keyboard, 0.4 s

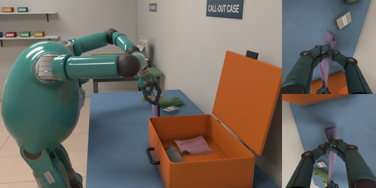R 70 457 1494, 37 93 4, -92 38 -13, 0, tips 0 -5 146, 12 8 147, -12 10 147. L 46 455 1683, 38 92 5, 91 -38 14, 0, tips 0 4 145, 12 -7 147, -12 -7 146. Base. Camera 1419, 0 27 96, 100 1 0

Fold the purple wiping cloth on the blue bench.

R> d17 f16 w2 l2 L> d16 f16 w2 l2
